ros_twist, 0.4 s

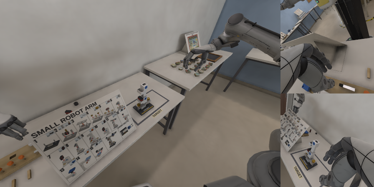R 621 -431 352, -9 26 -96, 50 85 18, 38, tips 14 23 134, 25 78 135, 7 77 136, -11 43 72. L 461 483 192, 0 -4 -100, 29 96 -4, 26, tips 15 -29 135, 26 -72 136, 7 -72 136, -11 -43 71. Base. Camera 137 -17 635, 74 -15 -66, -20 -98 0

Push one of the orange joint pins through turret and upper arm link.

right_twist: {linear: {x: 0.000, y: 0.001, z: 0.000}, angular: {x: 0.00, y: 0.00, z: 0.00}}
right_gripper: {position: 0.038}
right_thumb: {thumb_x: 0.000, thumb_y: 0.000, thumb_z: 0.000}
right_index: {index_x: 0.000, index_y: 0.000, index_z: 0.000}
right_middle: {middle_x: 0.000, middle_y: 0.000, middle_z: 0.000}
right_ring: {ring_x: 0.000, ring_y: 0.000, ring_z: 0.000}
left_twist: {linear: {x: -0.073, y: 0.127, z: -0.118}, angular: {x: -0.01, y: -0.02, z: -0.44}}
left_gripper: {position: 0.026}
left_thumb: {thumb_x: 0.000, thumb_y: 0.000, thumb_z: 0.000}
left_index: {index_x: 0.000, index_y: 0.000, index_z: 0.000}
left_middle: {middle_x: 0.000, middle_y: 0.000, middle_z: 0.000}
left_ring: {ring_x: 0.000, ring_y: 0.000, ring_z: 0.000}
cmd_vel: {linear: {x: 0.000, y: 0.000}, angular: {z: 0.000}}
